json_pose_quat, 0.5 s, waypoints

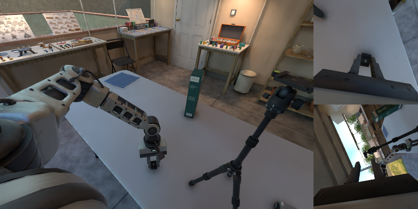R 380 -163 497, 41 91 0, -20 9 -98, 32. L 351 262 38, -14 -15 -98, -73 69 0, 27. Base. Camera 108 54 623, 62 49 -61, 62 -79 0
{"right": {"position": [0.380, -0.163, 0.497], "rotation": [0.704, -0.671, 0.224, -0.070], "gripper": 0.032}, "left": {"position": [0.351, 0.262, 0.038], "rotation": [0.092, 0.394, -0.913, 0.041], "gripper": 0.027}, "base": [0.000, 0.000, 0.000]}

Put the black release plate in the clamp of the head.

{"right": {"position": [0.381, -0.155, 0.498], "rotation": [0.629, -0.706, -0.043, -0.322]}, "left": {"position": [0.350, 0.239, 0.127], "rotation": [0.090, 0.401, -0.911, 0.043], "gripper": 0.019}}
